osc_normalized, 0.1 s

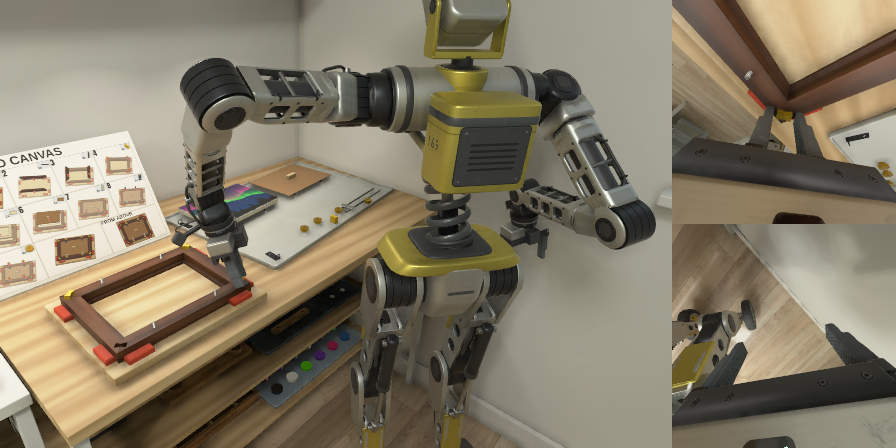R 113 -307 -16, -1 -20 -98, 11 -97 20, 110. L 45 448 59, -4 -26 -97, 99 -14 0, 28. Base. Camera -822 446 637, 86 -21 -46, -22 -98 4

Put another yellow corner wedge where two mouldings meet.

[0.000, 0.000, 0.000, 0.000, 0.000, 0.000, -1.00, 0.003, -0.001, 0.022, 0.000, 0.000, 0.000, 0.38, 0.000, 0.000, 0.000]
